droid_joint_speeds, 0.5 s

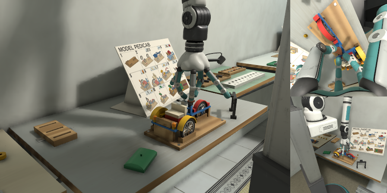R joints -10 62 132 -1 -14 -101, 327 49 122, 0 0 -100, -37 93 0, 27, tips 0 -21 146, 113 -36 129, 12 17 147, -13 18 147, -113 -36 129. Torso joints 976. Base. Camera -358 525 388, 87 -38 -31, -41 -91 0

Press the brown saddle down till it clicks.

[0.00, 0.00, 0.00, 0.00, 0.00, 0.00, 0.95, 0.000, 0.014, 0.001, 0.000, -0.002, -0.001, -0.007, -0.009, -0.001, 0.007, -0.011, 0.000, 0.001, -0.001, 0.001, 0.000, 0.000, 0.000, 0.000]
